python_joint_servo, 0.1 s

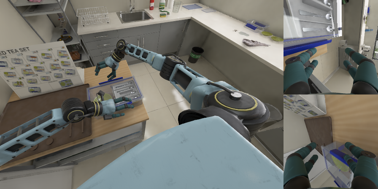R joints 67 26 -63 54 -70 68 -61, 625 -77 135, 9 76 -64, -23 -61 -76, 69, tips 19 -43 131, 19 42 131, -19 43 131, -19 -43 132. L joints 71 37 -90 120 -94 39 -29, 337 -89 135, -8 -76 -64, -23 -61 76, 69, tips 19 43 131, 19 -43 131, -19 -42 131, -19 43 131. Torso joints 710. Base. Camera 114 -39 578, 46 -31 -83, -55 -83 0
right.servo_j([1.163, 0.462, -1.092, 0.938, -1.224, 1.193, -1.072])
right.gripper.move(0.069)
right.move_thumb(0.019, -0.043, 0.131)
right.move_index(0.019, 0.042, 0.131)
right.move_middle(-0.019, 0.043, 0.131)
right.move_ring(-0.019, -0.043, 0.132)
left.servo_j([1.232, 0.646, -1.577, 2.099, -1.647, 0.680, -0.509])
left.gripper.move(0.069)
left.move_thumb(0.019, 0.043, 0.131)
left.move_index(0.019, -0.043, 0.131)
left.move_middle(-0.019, -0.042, 0.131)
left.move_ring(-0.019, 0.043, 0.131)
torso.move(0.710)
base.move(0.000, 0.000, 0.000)

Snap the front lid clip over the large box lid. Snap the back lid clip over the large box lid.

right.servo_j([1.140, 0.505, -1.094, 1.033, -1.230, 1.166, -1.027])
right.gripper.move(0.070)
right.move_index(0.019, 0.043, 0.131)
right.move_middle(-0.019, 0.043, 0.132)
left.servo_j([1.232, 0.629, -1.569, 2.059, -1.617, 0.684, -0.544])
left.gripper.move(0.070)
left.move_index(0.019, -0.042, 0.131)
left.move_middle(-0.019, -0.043, 0.131)
base.move(0.000, 0.000, 0.001)
